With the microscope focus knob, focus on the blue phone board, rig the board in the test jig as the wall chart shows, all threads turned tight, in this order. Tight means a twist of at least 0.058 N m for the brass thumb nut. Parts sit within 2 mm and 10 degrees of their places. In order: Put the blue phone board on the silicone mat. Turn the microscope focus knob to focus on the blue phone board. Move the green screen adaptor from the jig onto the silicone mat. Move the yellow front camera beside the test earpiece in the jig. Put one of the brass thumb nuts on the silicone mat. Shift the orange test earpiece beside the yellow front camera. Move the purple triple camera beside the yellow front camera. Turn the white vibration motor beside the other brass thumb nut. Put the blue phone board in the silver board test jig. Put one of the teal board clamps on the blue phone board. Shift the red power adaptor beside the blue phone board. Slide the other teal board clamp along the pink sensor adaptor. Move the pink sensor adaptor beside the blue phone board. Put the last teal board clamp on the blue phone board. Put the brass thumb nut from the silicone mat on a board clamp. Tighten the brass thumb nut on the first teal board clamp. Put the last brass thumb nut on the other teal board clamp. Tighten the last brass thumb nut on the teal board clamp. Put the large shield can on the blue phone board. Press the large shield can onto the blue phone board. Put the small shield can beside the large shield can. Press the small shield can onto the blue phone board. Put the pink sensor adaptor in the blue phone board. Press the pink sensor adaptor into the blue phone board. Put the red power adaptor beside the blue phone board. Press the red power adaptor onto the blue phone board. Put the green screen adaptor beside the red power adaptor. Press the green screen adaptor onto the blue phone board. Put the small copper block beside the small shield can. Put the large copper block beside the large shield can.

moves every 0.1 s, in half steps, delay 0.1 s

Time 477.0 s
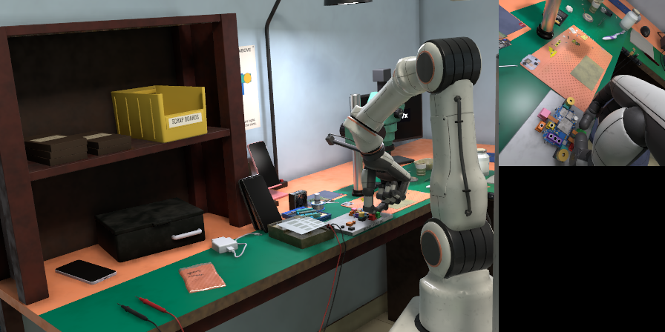C513 R578638654486599490571517569000t524552655i526581657m510564589r485561580l469560572e592527542

Ri500503500
Rt500497501
hold
R498498500
R498492500t500498501r501500500l499500500
R500484500500502498500t500498501
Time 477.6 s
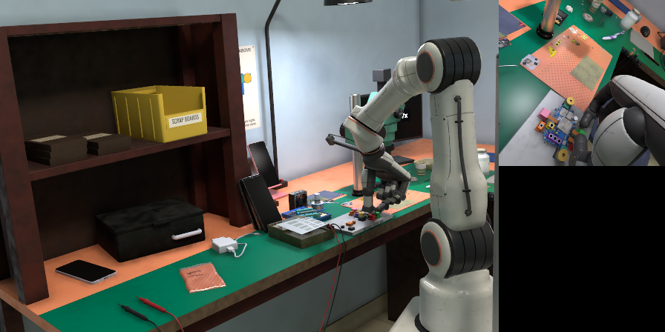C513 R578637654486599490571517569004t524549655i526584657m510564589r485561580l469560572e592527542

R500478500503518497500t500500499m500499505r501499502l500499502
R500480498506538493500t500501499m500498510r500499506l501497507
R500490498505554487500m500497511r499498505l503496506
R498498500505564485500t500501500m499500509r499498509l501499505
R498500502503570484500m499500503l500501504
